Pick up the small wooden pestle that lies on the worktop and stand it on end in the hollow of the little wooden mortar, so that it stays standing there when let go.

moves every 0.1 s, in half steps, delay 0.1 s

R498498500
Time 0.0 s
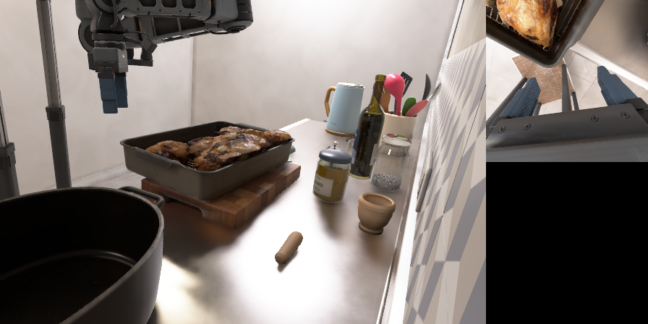C520 R434542434507600495513494401094e495477499

R505498495500504498500
R516500486502512498500
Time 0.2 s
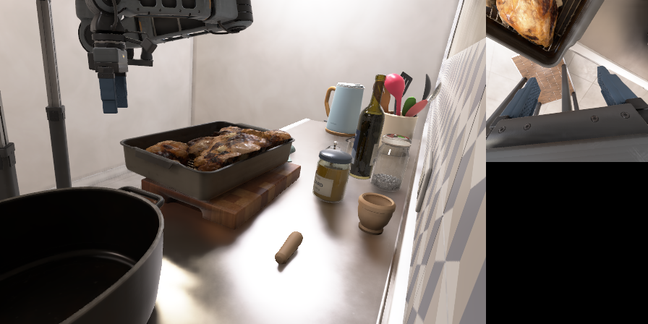C520 R434542434507600494513494401094e495477499

R534504469501522496500
R552506453497534492500
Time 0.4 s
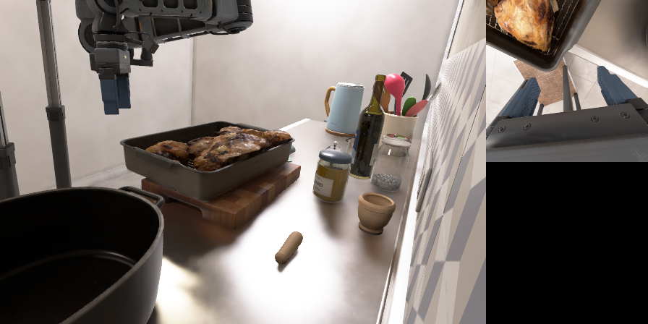C520 R437542432508600495507494400094e495478499

R573510438494548487500
R587514426491556481500
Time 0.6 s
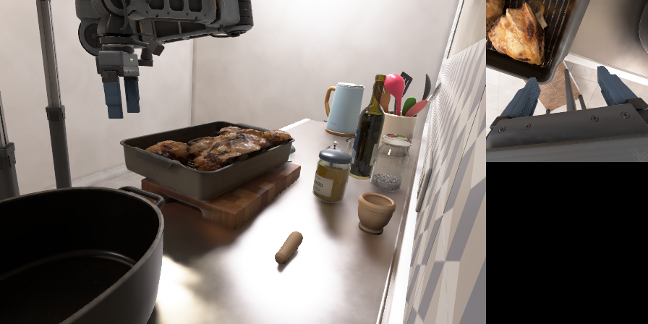C520 R443543427510599492493493401094e495479499

R594516417487560478500
R596516415485560476492
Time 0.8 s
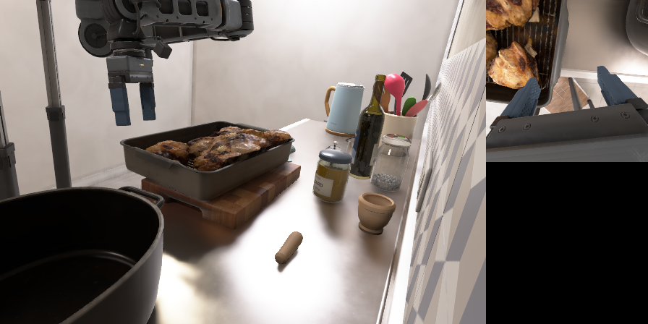C520 R453545419515598487472491405094e496482499

R596516415487558476500
R596516415490558473481
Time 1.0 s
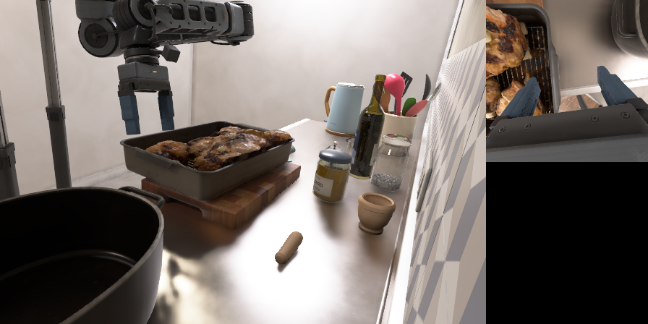C520 R463547410519596478451490414094e496485500

R596520417494556473500
R596522419498556472482
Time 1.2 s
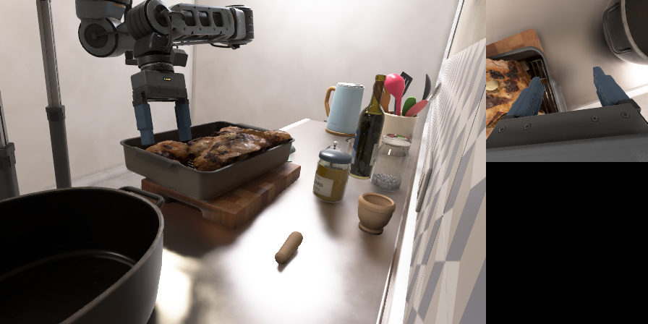C520 R474549401523593472433494426077e497487499

R594524421506554471500
R593524423516554472485
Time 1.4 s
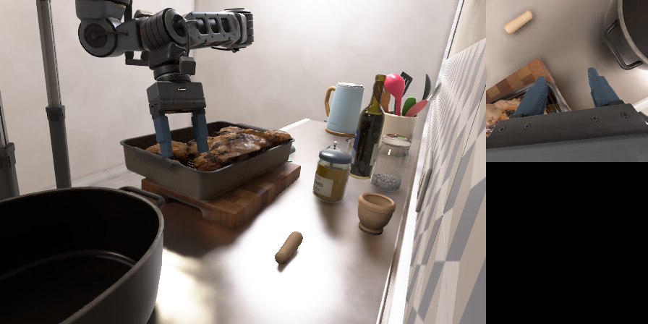C520 R484552392526591468419502441064e497489497

R592526429525554475500
R588528434533554477487
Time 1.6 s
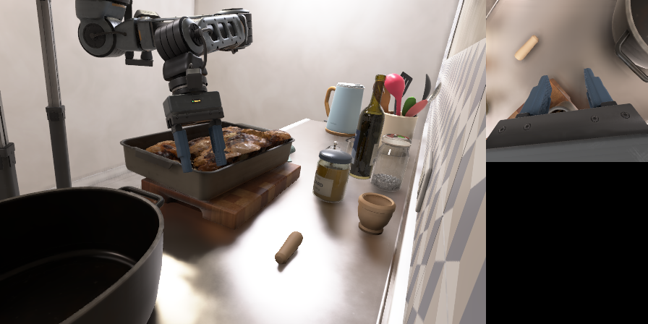C520 R494555385528591470410514458051e496490491

R581530441540552483500
R572530450547552486494
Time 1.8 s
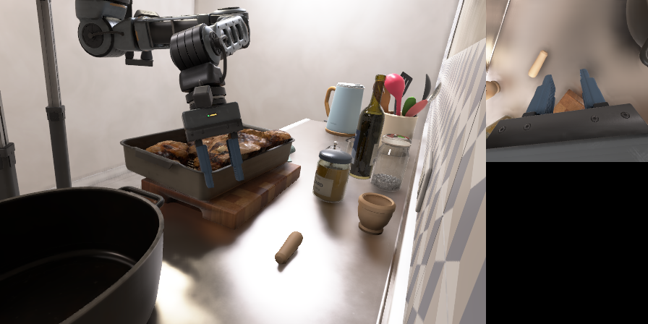C520 R504559378530592476405525479042e494490483

R563528459549552489500
R556528466552550493500
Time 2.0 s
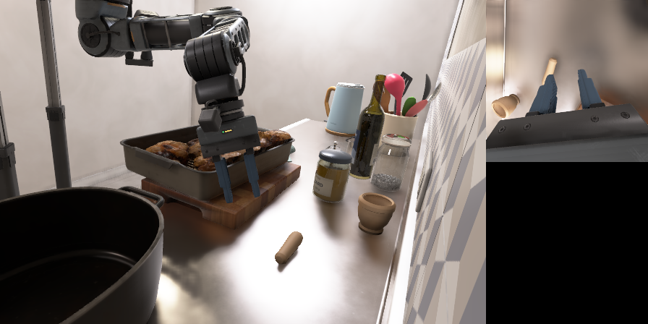C520 R512563373530595487405531502036e490492472

R545528476548546496500
R532524484538540497500
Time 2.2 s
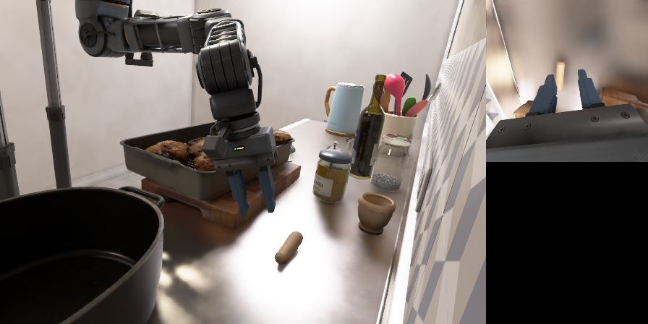C520 R518566370530595500408529524036e484495460

R523520491528532498500
R513514494518520500500
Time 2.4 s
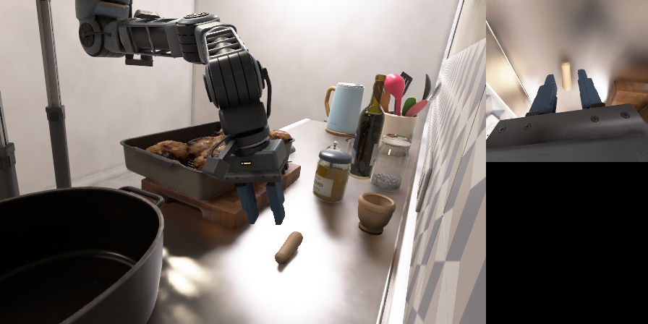C520 R521569369531595508412525540036e478498451

R506506497510510501500
hold
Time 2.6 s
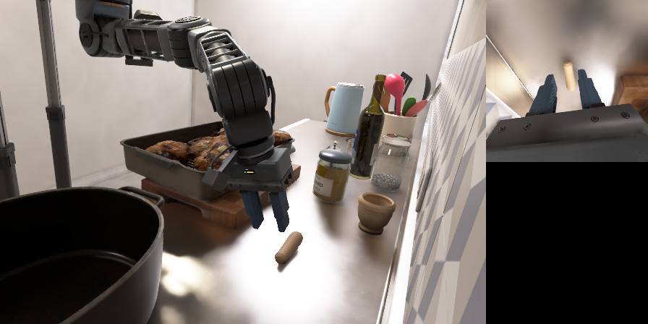C520 R522571368531594511415522547036e474501446

hold
hold
